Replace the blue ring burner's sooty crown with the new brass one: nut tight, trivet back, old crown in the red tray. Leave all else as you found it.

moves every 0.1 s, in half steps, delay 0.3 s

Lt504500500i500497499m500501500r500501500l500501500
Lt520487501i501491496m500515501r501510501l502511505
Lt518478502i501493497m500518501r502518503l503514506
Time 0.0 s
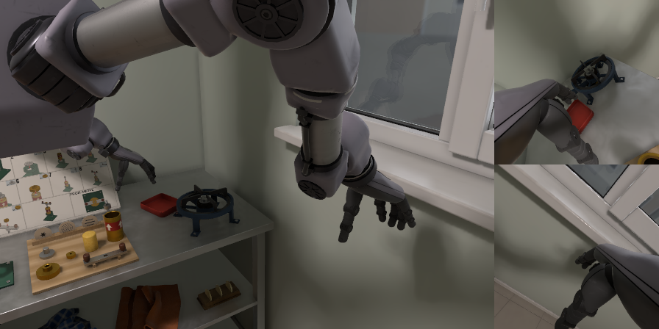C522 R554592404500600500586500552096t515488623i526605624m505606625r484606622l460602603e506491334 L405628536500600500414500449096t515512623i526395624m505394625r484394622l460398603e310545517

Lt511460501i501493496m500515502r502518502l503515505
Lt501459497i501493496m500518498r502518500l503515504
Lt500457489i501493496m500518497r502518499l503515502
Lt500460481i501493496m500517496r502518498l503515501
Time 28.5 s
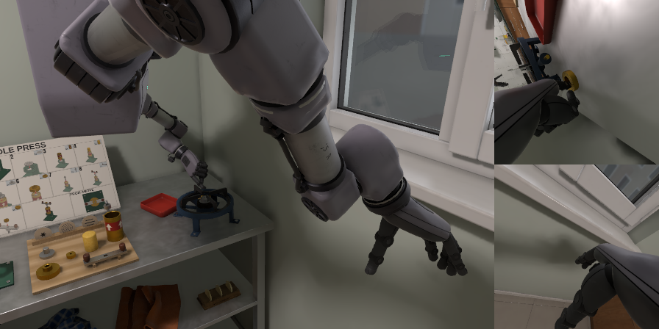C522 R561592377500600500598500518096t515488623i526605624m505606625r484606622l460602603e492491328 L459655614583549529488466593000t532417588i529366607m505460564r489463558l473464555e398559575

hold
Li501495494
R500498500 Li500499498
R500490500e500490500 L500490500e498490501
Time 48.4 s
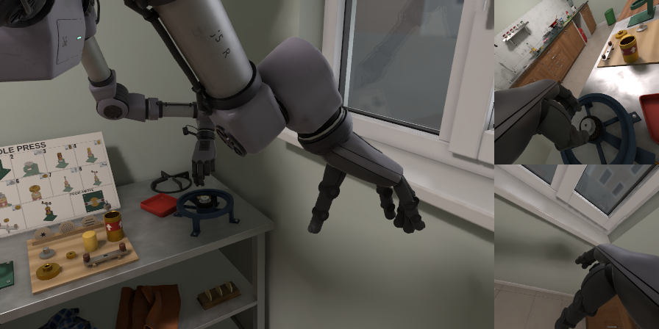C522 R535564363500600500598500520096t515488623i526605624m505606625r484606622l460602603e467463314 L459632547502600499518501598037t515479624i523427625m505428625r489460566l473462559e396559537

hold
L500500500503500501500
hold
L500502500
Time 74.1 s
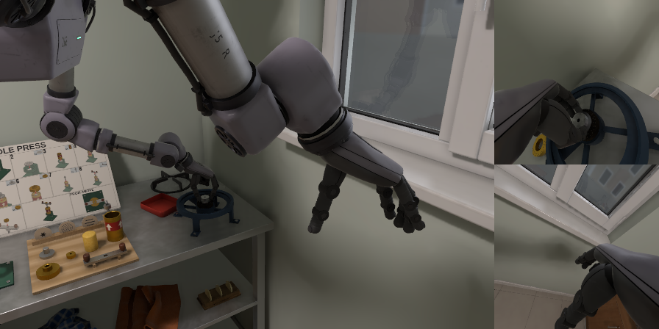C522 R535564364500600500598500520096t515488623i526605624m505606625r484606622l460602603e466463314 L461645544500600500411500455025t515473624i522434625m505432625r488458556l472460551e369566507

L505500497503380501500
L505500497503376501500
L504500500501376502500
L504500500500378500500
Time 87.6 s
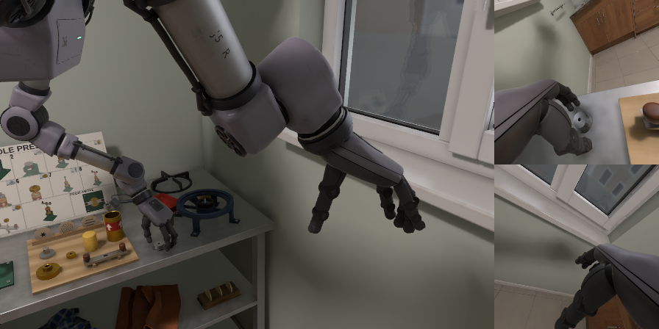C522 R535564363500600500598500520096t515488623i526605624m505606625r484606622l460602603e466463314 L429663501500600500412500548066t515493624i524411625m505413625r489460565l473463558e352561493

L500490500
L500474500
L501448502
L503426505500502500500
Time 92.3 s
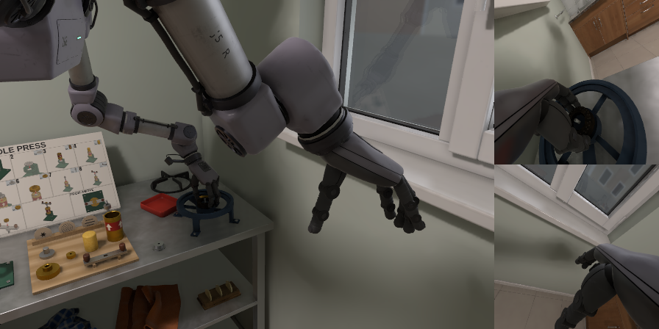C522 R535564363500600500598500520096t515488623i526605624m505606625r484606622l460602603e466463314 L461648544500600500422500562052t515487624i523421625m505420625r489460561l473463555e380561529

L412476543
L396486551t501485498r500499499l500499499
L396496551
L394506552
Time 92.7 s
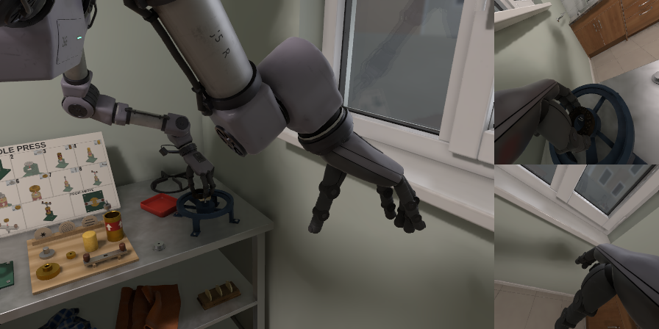C522 R535564363500600500598500520096t515488623i526605624m505606625r484606622l460602603e466463314 L454640547500600500422500562052t515487625i523421625m505420625r488459557l473462553e371555536

L398514552r500499499l500499499
L412528543
L429538533
L459538517
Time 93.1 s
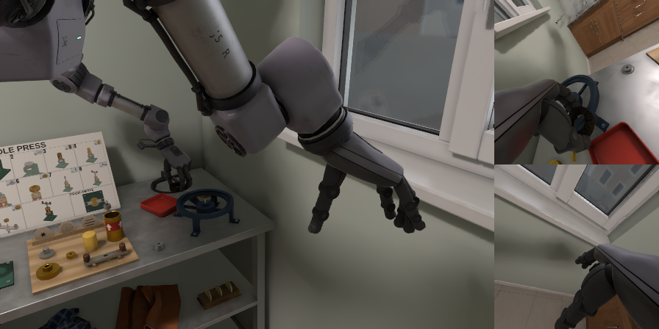C522 R535564363500600500598500520096t515488623i526605624m505606625r484606622l460602603e466463314 L432639558500600500422500562052t515487625i523421625m505420625r488458557l473461552e360538549

L485528507
L498514501
hold
hold
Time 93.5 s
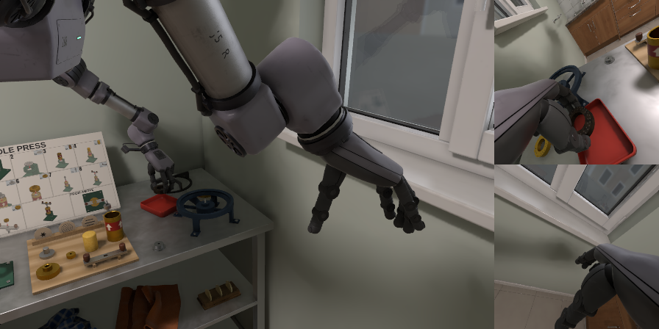C522 R535564363500600500598500520096t515488623i526605624m505606625r484606622l460602603e466463314 L418646565500600500422500562052t515487624i523421625m505420625r488458556l472460551e359536550

hold
L500514500
L499530498
L500542496
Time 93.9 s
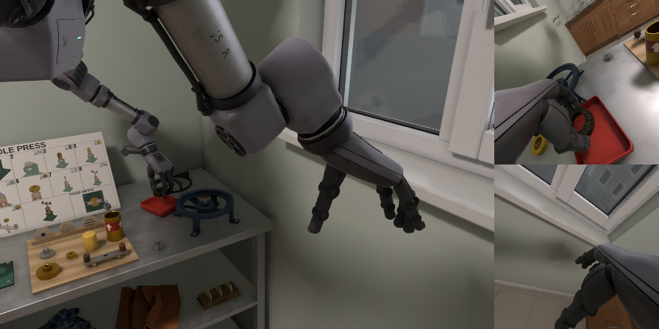C522 R535564363500600500598500520096t515488623i526605624m505606625r484606622l460602603e466463314 L418648565500600500422500562052t515487624i523421625m505420625r488458556l472460551e360538549

L501544497
L500540500
L500534500
L500526500
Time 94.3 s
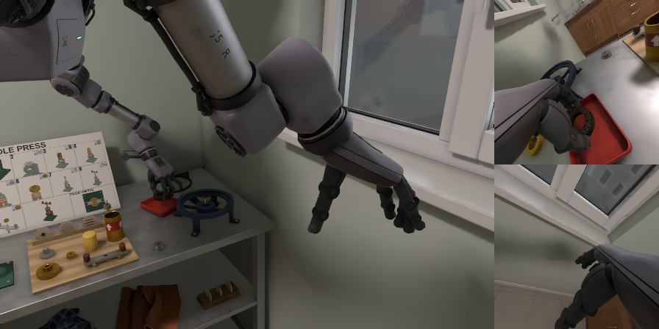C522 R535564363500600500598500520096t515488623i526605624m505606625r484606622l460602603e467463314 L418653565500600500422500562052t515487624i523421625m505420625r488458556l472460551e363544546

L500518500
hold
L500502500
L500500500
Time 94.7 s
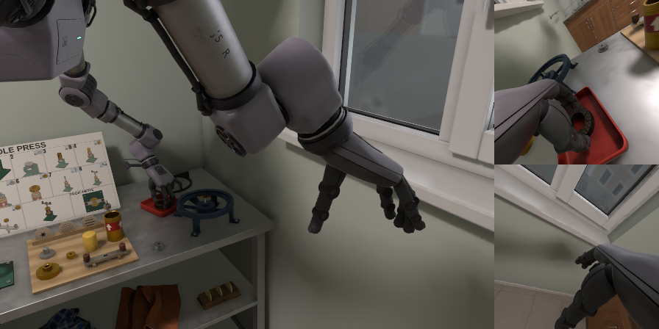C522 R535564363500600500598500520096t515488623i526605624m505606625r484606622l460602603e467463314 L418661564500600500422500562052t515487624i523421625m505420625r488458556l472460551e370550542

hold
Lt501488499i500506500m500505499
Lt500496500i500502500m500502500
Lt500501500i500499500m500499500
L500502500
Li500499500m500499500
Lt500501500i500499500m500499500
Lt500503500i500497500m500497500
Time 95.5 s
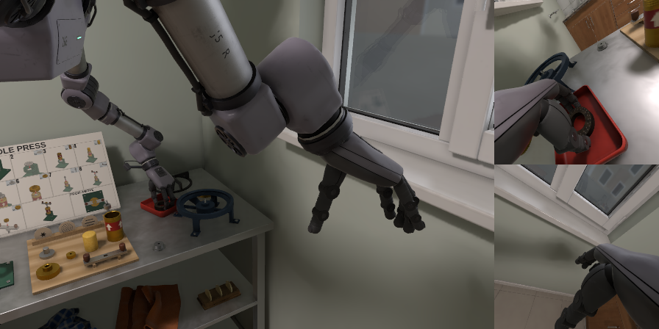C522 R535564363500600500598500520096t515488623i526605624m505606625r484606622l460602603e466463314 L418662564500600500422500562054t514488625i523420625m505420625r488458556l472460551e371551541

Lt500505500i500495500m500496500r500501503l500501502
Lt501503500m500496500r500502506l500501504
Lr500502507l500501504
L500498500r500501506l500501505
L500486500r500500504l500501504
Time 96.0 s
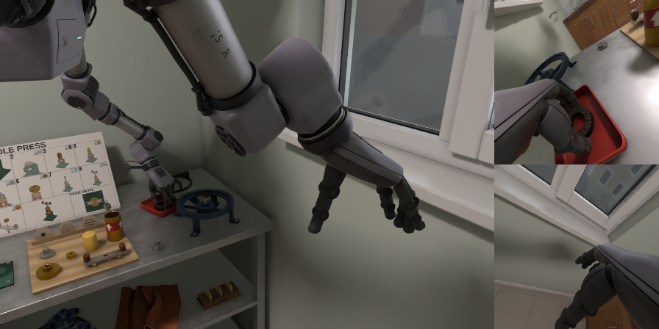C522 R535564363500600500598500520096t515488623i526605624m505606625r484606622l460602603e466463314 L418662564500600500422500562060t514492625i524417625m505416625r488458556l472460551e371551541

L501470502t500499500r500500503l500501504
L499456503500498500500
L504448505500492500500
L524442518499472498500
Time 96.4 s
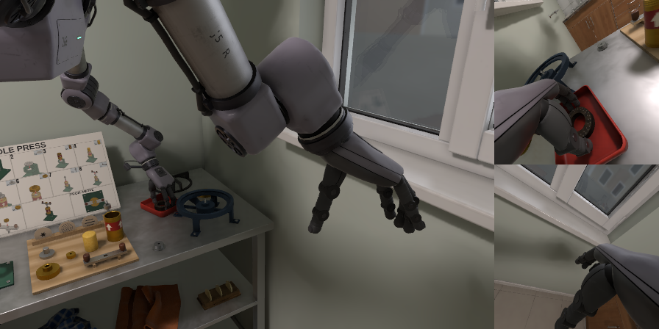C522 R535564363500600500598500520096t515488623i526605624m505606625r484606622l460602603e466463314 L418661564500600500422500562064t515493624i524414625m505414625r489460564l473462557e370550542

L550444536499452498500
L576456555500442500500
L593476567500444500500
L604492571499448498500
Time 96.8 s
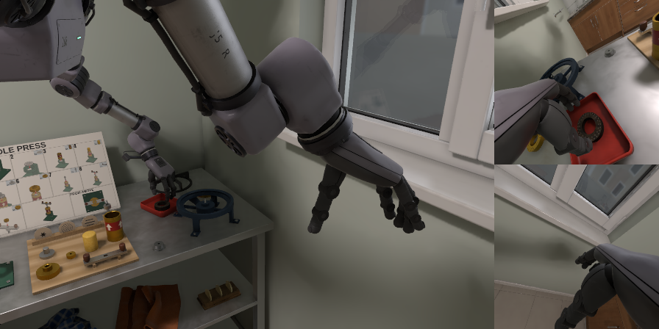C522 R535564363500600500598500520096t515488623i526605624m505606625r484606622l460602603e466463314 L419651566500600500417500555063t515492625i524414625m505414625r489460566l473463560e362542547

L604502575501452497500
L594512569502452499500
L583520560503452501500
L558526539503460501500
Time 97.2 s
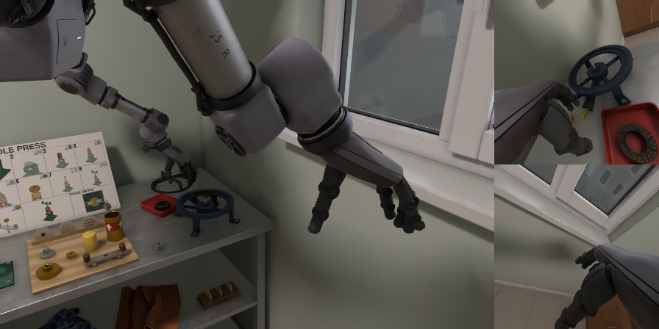C522 R535564363500600500598500520096t515488623i526605624m505606625r484606622l460602603e466463314 L437645579500600499402500519063t515492625i524414625m505414625r489460566l473463560e367543549

L528526518503474501500
L508520507503486501500
hold
L500502500
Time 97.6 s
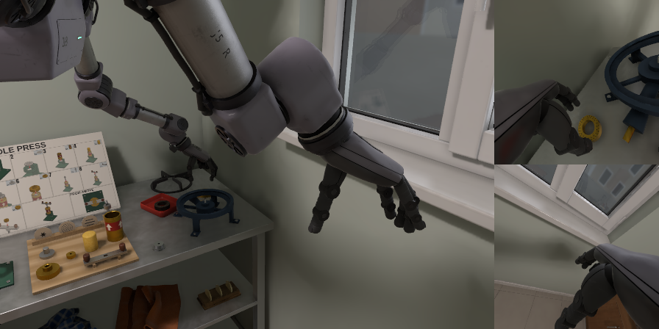C522 R535564363500600500598500520096t515488623i526605624m505606625r484606622l460602603e467463314 L454648591500600499401500487063t515492625i524414625m505414625r489460566l473462560e383553544

hold
L500502500t500502500i500498500m500498500
L501510502t500504500i500497500m500497500
L501522502i500497500m500497500
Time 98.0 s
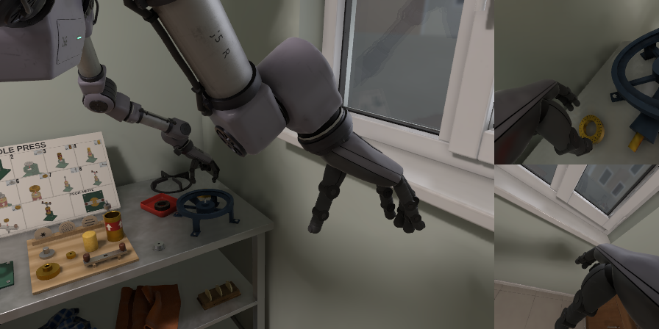C522 R535564364500600500598500520096t515488623i526605624m505606625r484606622l460602603e467463314 L455650592500600500402500481063t515492625i524414625m505414625r489460566l473462560e385555542

L500534500t500502500
L498540501
L501538502
L501532502
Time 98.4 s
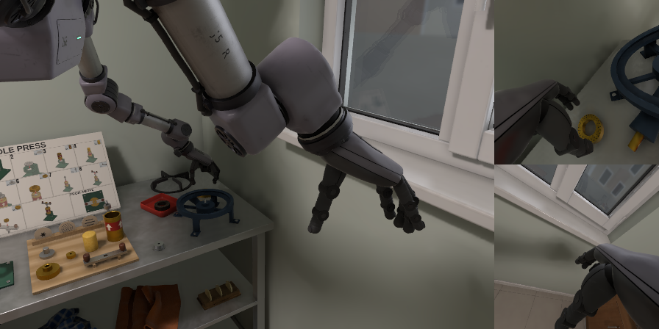C522 R535564363500600500598500520096t515488623i526605624m505606625r484606622l460602603e466463314 L455652592500600500402500481069t515495625i524412625m505411625r489460566l473462560e388555541

L501526502
L499520498
L501512497
hold
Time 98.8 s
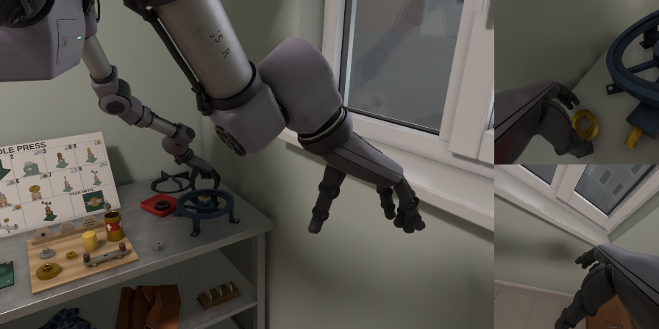C522 R535564363500600500598500520096t515488623i526605624m505606625r484606622l460602603e466463314 L455660592500600500402500481070t515496625i524411625m505411625r489460566l473462560e398556541

hold
hold
Lt500499500i500502500m500502500
Lt500495500i499506500m500505500
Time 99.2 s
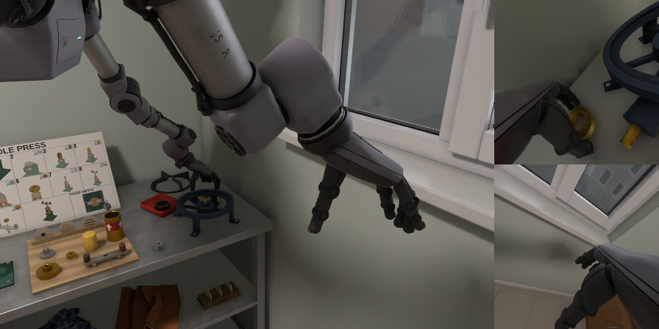C522 R535564363500600500598500520096t515488623i526605624m505606625r484606622l460602603e466463314 L455663592500600500402500481070t515496625i524411625m505411625r489460566l473462560e405555541

Lt500492500i499509500m500508500
Lt500490500i499510500m500510500
Lt500489500i500505500m500510500
Lt500502500i500500501m500505500
Lt500497500i500502500m500501500
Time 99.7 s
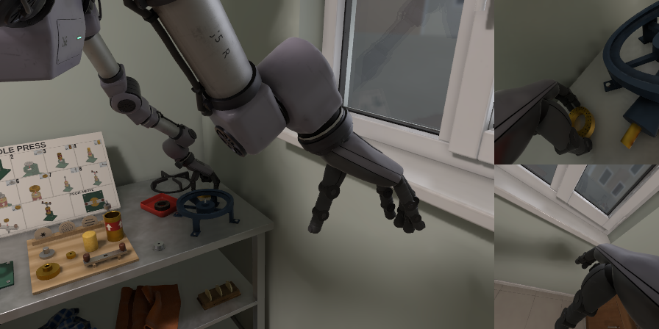C522 R535564363500600500598500520096t515488623i526605624m505606625r484606622l460602603e466463314 L455663592500600500402500481057t515490625i524418625m505417625r489460566l473462560e405555541

Lt501490499i500505499m500503499r500500497l500500498
L498500501t501484498i499508499m500505498
Li500507499m500506498r500500497l500500497
L501496502t500485498i499509499m500509498r500500497
L501484502l500500498
L500468500r500500497l500500498
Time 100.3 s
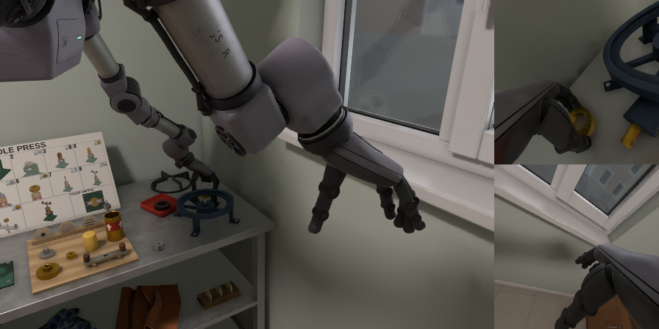C522 R535564363500600500598500520096t515488623i526605624m505606625r484606622l460602603e466463314 L455663592500600500402500481052t515487625i523421625m505420625r489460564l473462558e405555541

L498438496500506500500t502485498r500499497l500500498
L502412490499512498500
L506398471499520498500r500499497l500499498
L509396443499530498500
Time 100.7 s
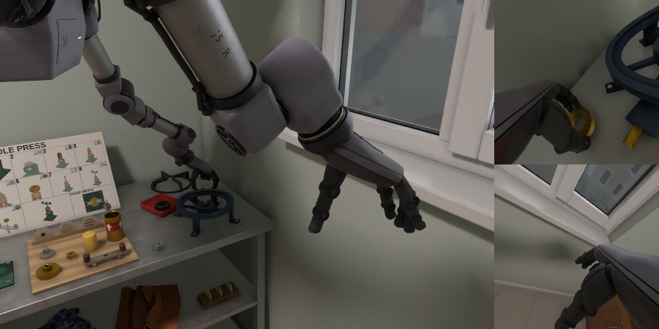C522 R535564363500600500598500520096t515488623i526605624m505606625r484606622l460602603e466463314 L455660592499600500402499481051t514487624i523421625m505421625r489460561l473462556e398556540

L513416410499536498500
L515444389498538501500m500507498r500499499l500499498
L519474374497532499500
L519492370497526499500
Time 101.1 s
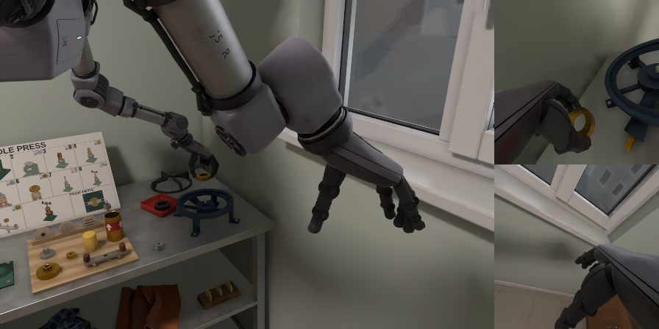C522 R535564363500600500598500520096t515488623i526605624m505606625r484606622l460602603e466463314 L456640586500600501400500495051t515487624i523421625m505421625r488459557l473462553e376550545

L518508377497524499500
L517516390499522498500
L513522423499518498500
L505526458498514501500
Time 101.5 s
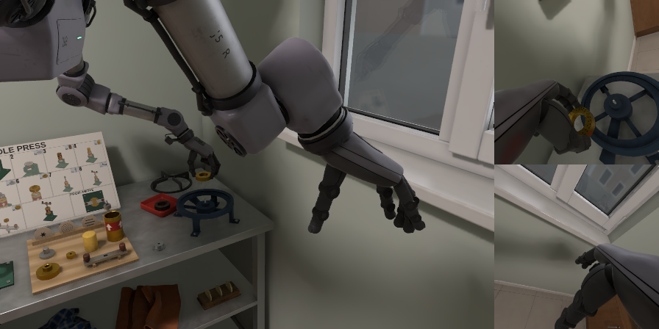C522 R535564363500600500598500520096t515488623i526605624m505606625r484606622l460602603e467463314 L459633561500600501402500518051t515487624i523421625m505421625r488458556l472461551e367550540

L502518486
hold
hold
hold
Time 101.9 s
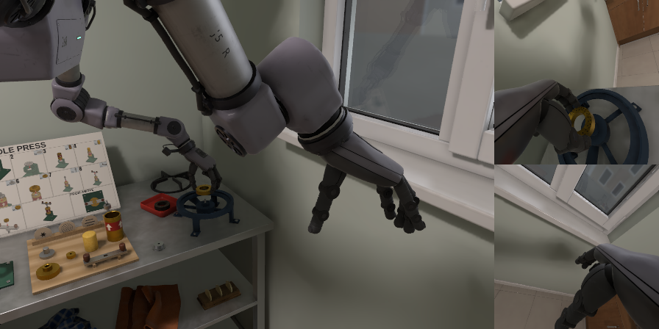C522 R535564363500600500598500520096t515488623i526605624m505606625r484606622l460602603e467463314 L461638544500600500405500531051t515487624i523421625m505421625r488458556l472461551e368558528

hold
L500514500
L500528500
L501534497
L500530500
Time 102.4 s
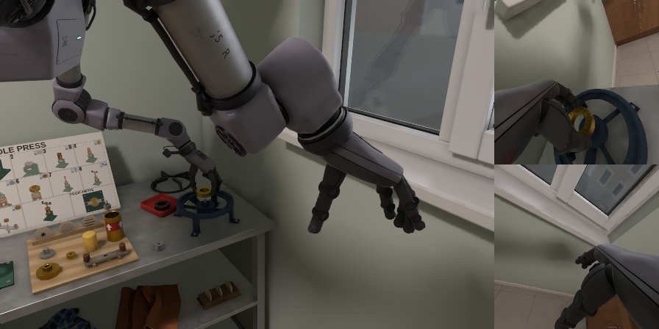C522 R535564363500600500598500520096t515488623i526605624m505606625r484606622l460602603e466463314 L461639544500600500405500532051t515487624i523421625m505421625r488458556l472461551e369559528

L500526500
L500520500
L500518500
L501516502
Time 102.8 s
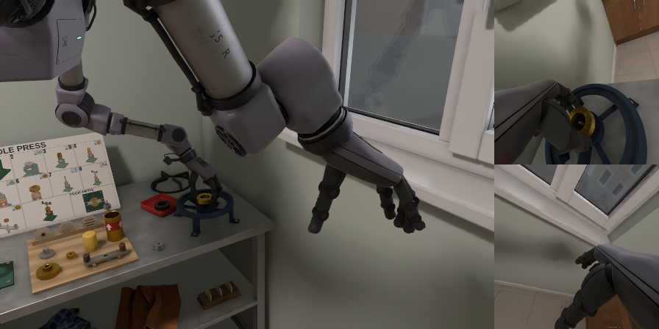C522 R535564363500600500598500520096t515488623i526605624m505606625r484606622l460602603e466463314 L461646544500600500405500532051t515487624i523421625m505421625r488458556l472461551e372561525

hold
hold
hold
L499502498t500488499i500506499m500505499l500499500
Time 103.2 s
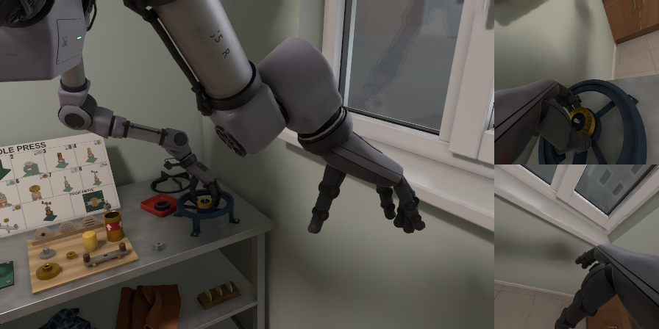C522 R535564363500600500598500520096t515488623i526605624m505606625r484606622l460602603e466463314 L461649544500600500405500532051t515488624i523422625m505421625r488458556l472461551e374563524

Lt500496500i500502500m500502500
Lt500501500i500499500m500499500l500501500
Ll500501500
Li500499500m500499500
Lt500501500i500499500m500499500
Lt500503500i500497500m500497500
Lt500507500i501493500m500493500r500501503l500501502
Lt500505500r500501505l500501505
Lt500502500r500501505
L501498502r500501506l500501505
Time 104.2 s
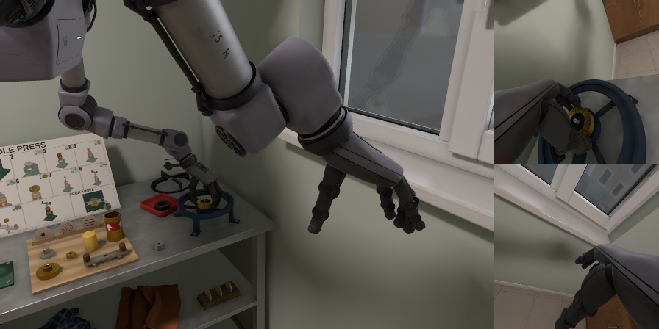C522 R535564363500600500598500520096t515488623i526605624m505606625r484606622l460602603e466463314 L461649544500600500405500532057t515490624i524419625m505418625r488458556l473461551e374563524

L501486502r500501505l500500504
L496472497500502500500r500501504
L482466480500504500500
L465468459500506500500
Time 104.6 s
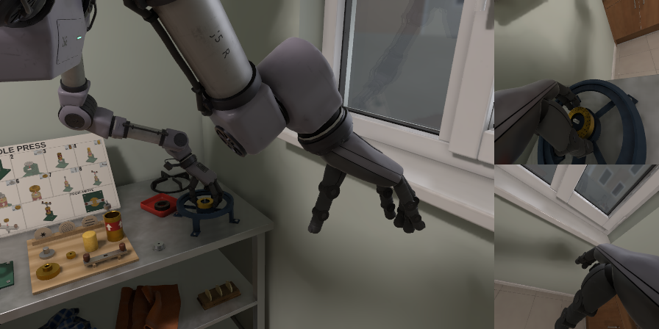C522 R535564363500600500598500520096t515488623i526605624m505606625r484606622l460602603e466463314 L461649544500600500405500532067t515495624i524413625m505412625r489459562l473462557e374563524

L446480432500508500500
L431488413500508500500
L425496405500508500500
L425500405500508500500
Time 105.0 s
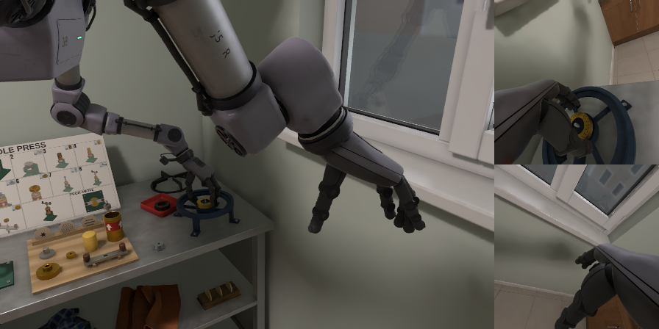C522 R535564364500600500598500520096t515488623i526605624m505606625r484606622l460602603e466463314 L458643540500600500406500534067t515495624i524413625m505412625r489460566l473462559e367560524

L425508405499510498500
L427516410497510499500
L432530417498510501500
L446542432500510500500
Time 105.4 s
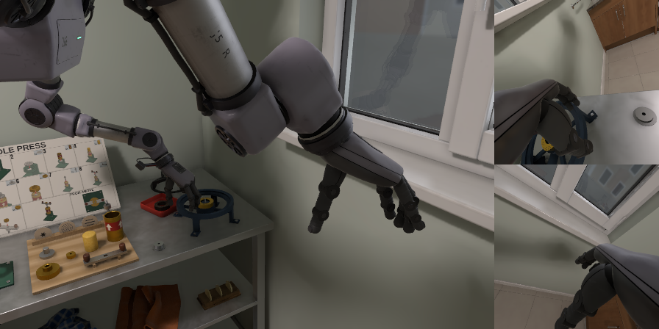C522 R535564363500600500598500520096t515488623i526605624m505606625r484606622l460602603e467463314 L442641521500600501408500540067t515495624i524413625m505412625r489460566l473462559e352557512

L468544460500508500500
L485536483
L499520498498502501500
L500508500
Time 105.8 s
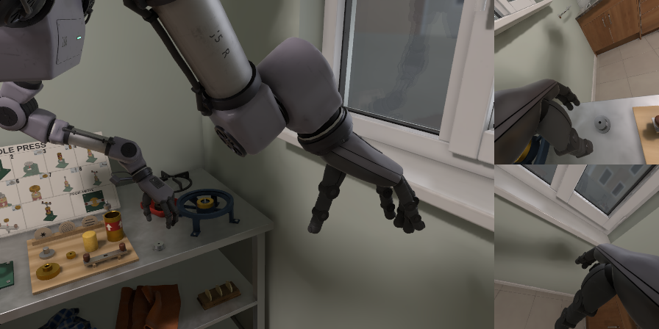C522 R535564363500600500598500520096t515488623i526605624m505606625r484606622l460602603e467463314 L429647504500600500411500546067t515495624i524413625m505412625r489460566l473462559e344555496

hold
hold
L503510496t500498500i500502500m500502500
L506520493t500494500i499506500m500505500
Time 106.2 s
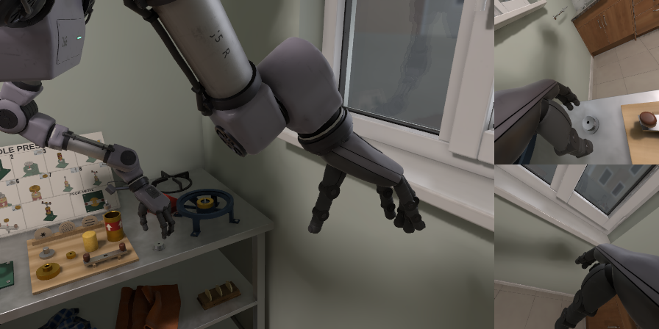C522 R535564363500600500598500520096t515488623i526605624m505606625r484606622l460602603e466463314 L427652502500600500412500548067t515495624i524413625m505412625r489460566l473462559e345556494

L507530490t500491500i499509500m500508500
L507534490t500489500i499510500m500510500
L505532496t500490500i500505500m500510500
L503524496t500497500i500505500m500505500
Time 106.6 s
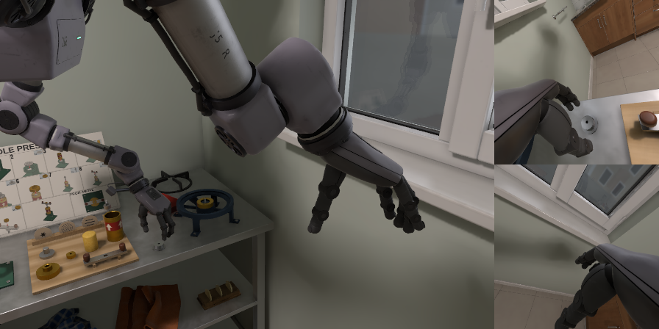C522 R535564363500600500598500520096t515488623i526605624m505606625r484606622l460602603e466463314 L427654501500600500412500548063t515492624i524415625m505414625r489460566l473462559e347557494

L500520500t500497500m500503500
L500518500t500499500i500501500
Lt501494499i500503499m500503499r500500499l500500499
L500504500t500499500i500501500m500501500r500500501l500501500
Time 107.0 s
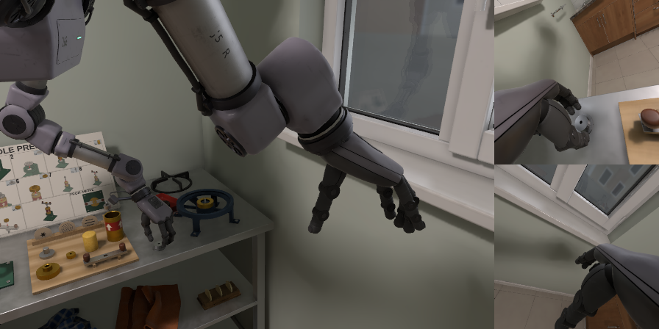C522 R535564363500600500598500520096t515488623i526605624m505606625r484606622l460602603e466463314 L428660500500600500412500548042t515481624i523424625m505426625r489460566l473462559e351560492

L499500498t500496500i500502500m500501500r500499500
Lt500501501i500499501m500499501r500500501l500500501
Lt500499500i500501500m500501500
Lt500497500i500504500m500504500
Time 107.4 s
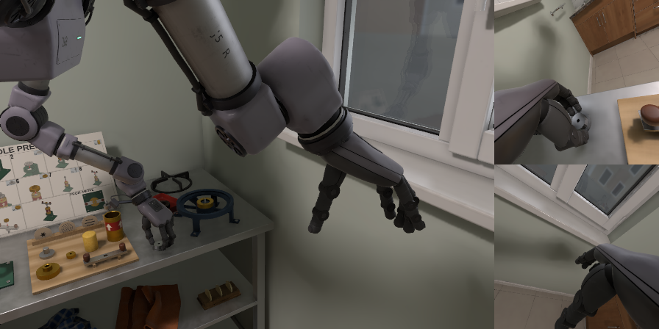C522 R535564363500600500598500520096t515488623i526605624m505606625r484606622l460602603e466463314 L428663500500600500412500548035t515478624i523428625m505428624r489460566l473462559e352561492

Lt500493500i499508500m500508500
Lt500490500i499510500m500510500
Lt500498500i500501500m500500499r500500499
Lt500493498i500500499m500502498r500500498l500500498
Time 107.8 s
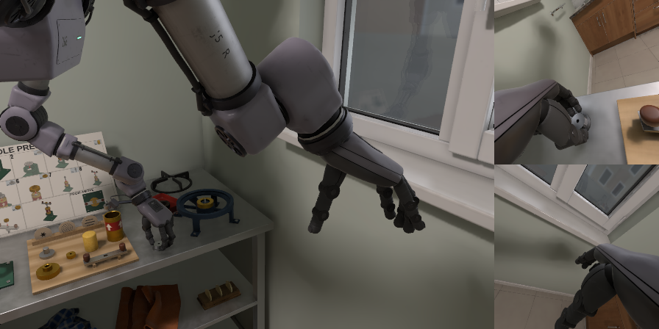C522 R535564363500600500598500520096t515488623i526605624m505606625r484606622l460602603e466463314 L428663500500600500412500548031t515476624i523430625m505430625r489460567l473462560e352561492

Lt501488496i500502498m500504497r500500497
Lt501494498i500501499m500503499r500500497l500500497
Lt501494498i500502499m500505498r500500497
Lt501494498i500503499m500506498r500500497l500500498
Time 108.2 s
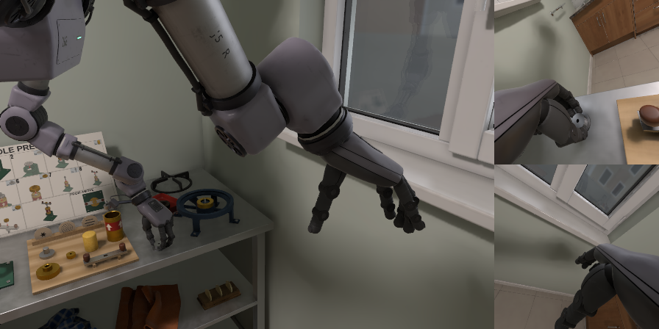C522 R535564363500600500598500520096t515488623i526605624m505606625r484606622l460602603e466463314 L428663500500600500412500548026t515473625i522433625m505431625r489460565l473462559e352561492

L500498500t500493498i500504499r500500497l500500498
L500484500i500503500r500500497l500500498
L501464502t500492499r500499497l500500498
L503434507500496500500
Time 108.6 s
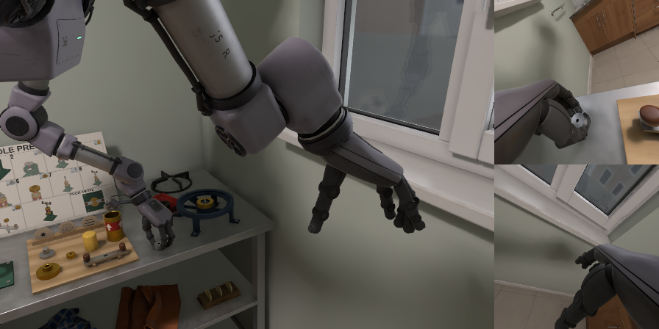C522 R535564363500600500598500520096t515488623i526605624m505606625r484606622l460602603e466463314 L428663500500600500412500548026t515473624i522433624m505431625r489460561l473462556e352561492

L509408515500488500500t501491498i500503499m500506498r500499498l500499498
L526398536500464500500t501491498i500505499m500505499r500499498l500499498
L542406558500440500500t502490497
L551432567500418500500t501489497i500506498m500506498r500499499l500499499
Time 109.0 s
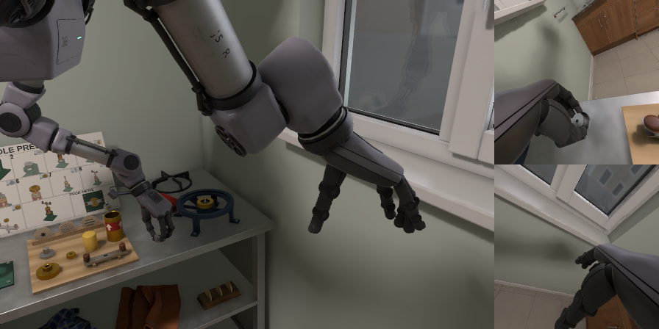C522 R535564363500600500598500520096t515488623i526605624m505606625r484606622l460602603e466463314 L429653501500600500411500546024t515472624i522433625m505432624r488459558l473462554e348558492

L551460567502406499500t501488497i499507498m500507498r500499499l500499499
L548480559502400499500
L544490557502400499500l500499499
L545496558503396501500
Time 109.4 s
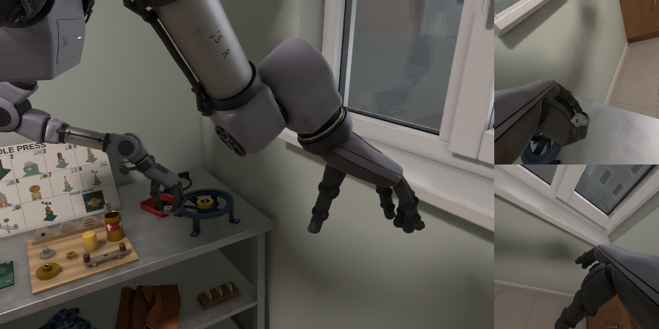C522 R535564364500600500598500520096t515488623i526605624m505606625r484606622l460602603e466463314 L437636512499600499400499501023t515471624i522434625m505433625r488458556l472461552e343555492

L549500563503392501500
L548502561504392500500
L545504558504388500500
L538506548503390501500
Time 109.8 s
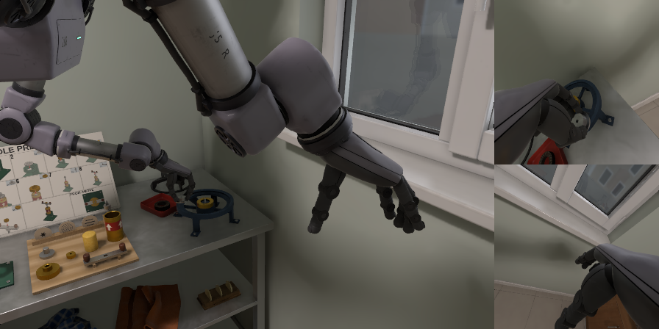C522 R535564363500600500598500520096t515488623i526605624m505606625r484606622l460602603e466463314 L446634524500600498424499435023t515471624i522434625m505433625r488457555l472460551e353561483

L533506542503388501500
L529506535501388502500
L524508528501390502500
L522508527501386502500
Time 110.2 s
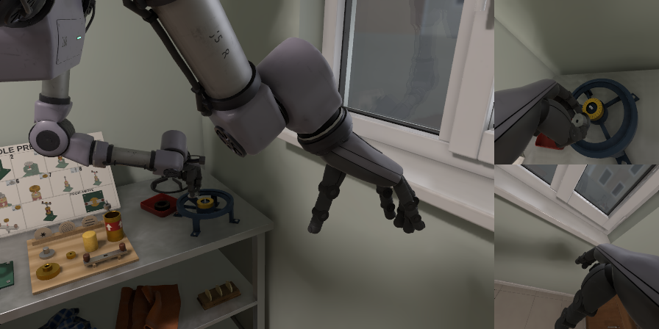C522 R535564363500600500598500520096t515488623i526605624m505606625r484606622l460602603e466463314 L454635536501600499493499400023t515471624i522434625m505433625r488457555l472460551e374569483

L517510523499390503500
L513512518499388503500
L511514515499388503500
L509512509499406503500
